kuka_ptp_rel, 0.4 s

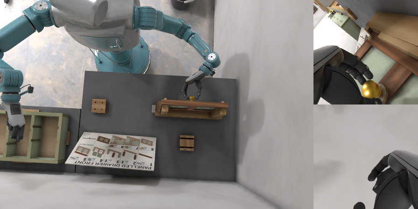R joints 119 45 -70 98 43 -67 5, 668 -241 1269, 75 -42 -51, 64 63 43, 29, tips 16 17 107, 16 77 108, 6 44 74. L joints -7 34 54 104 -65 76 19, 432 493 949, 100 0 0, 0 98 19, 36, tips 15 -21 125, 24 -72 125, 6 -72 125. Torso joints 221. Base. Camera 638 310 2244, -12 0 -99, -5 100 0

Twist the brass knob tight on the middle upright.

R: GRIP(29.2)
L: PTP_REL {A1 4.85, A2 -9.67, A3 -2.18, A4 -7.46, A5 18.29, A6 -5.10, A7 20.74}
L: GRIP(36.5)
